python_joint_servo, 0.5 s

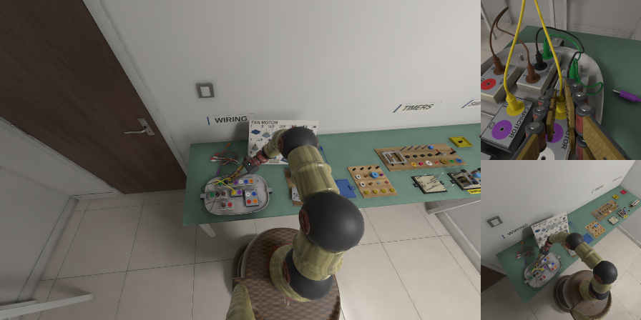R joints -1 23 64 65 56 72 27, 484 231 71, -34 79 -52, 92 40 0, 10. Torso joints 274. Base. Camera 48 190 934, 56 -2 -83, -3 -100 0
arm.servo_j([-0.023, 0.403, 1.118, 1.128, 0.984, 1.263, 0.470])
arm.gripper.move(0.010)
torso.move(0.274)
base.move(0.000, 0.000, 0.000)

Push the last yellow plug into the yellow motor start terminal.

arm.servo_j([-0.025, 0.443, 1.115, 1.103, 0.987, 1.253, 0.463])
arm.gripper.move(0.005)
